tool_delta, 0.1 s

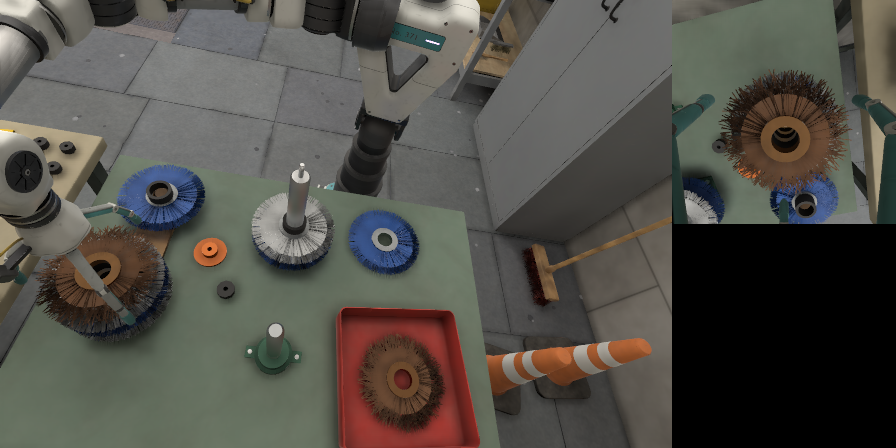R -322 631 245, 0 100 0, -68 0 73, 175, tips 0 -114 188, 98 57 189, -98 57 188. Base. Camera 782, 15 84 52, 99 -17 0

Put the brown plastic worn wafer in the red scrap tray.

R500499505t500506505i494496505m505497504 B500500500
